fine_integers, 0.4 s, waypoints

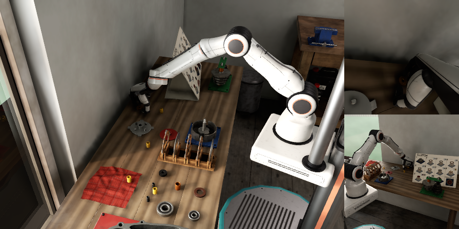R 824 91 2, 3 -1 -100, 94 -34 3, 25, tips 24 34 155, 23 99 156, 9 62 105, -14 57 94, -31 55 85. Base. Camera -31 1226 1008, 40 -70 -59, -86 -51 1
82352,9083,182,25519,17893,264,2539,2351,3385,15485,2348,9943,15608,892,6166,10537,-1390,5707,9406,-3060,5518,8472,0,0,0

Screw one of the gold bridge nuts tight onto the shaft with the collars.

82353,9083,207,25522,17889,267,0,2429,3907,15400,2419,9336,15614,895,6166,10499,-1390,5707,9306,-2960,5518,8372,2,2,-2
